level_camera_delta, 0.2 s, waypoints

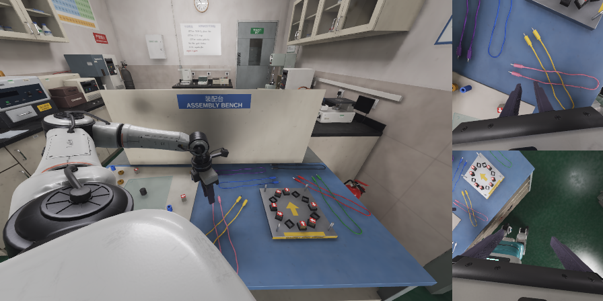R 310 50 -65, 0 100 0, 59 0 -81, 128. L -69 489 423, 7 100 4, 53 0 -85, 33. Base. Head 54 32. Camera 574, 0 53 85, 100 0 0

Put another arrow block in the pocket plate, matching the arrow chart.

R500500500500500500500 L440500510501475499500 B500500500
